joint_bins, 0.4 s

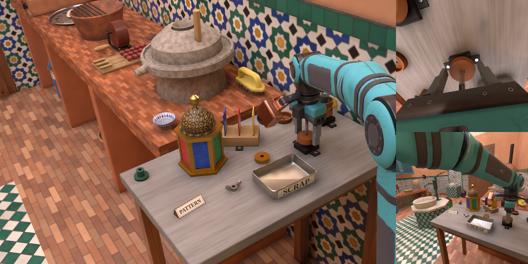R joints 35 6 103 0 71 -113, 585 -370 48, 0 0 -100, -98 21 0, 70. Camera -129 570 843, 67 -50 -54, -65 -75 -11

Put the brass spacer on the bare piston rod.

127 127 124 128 133 128 162
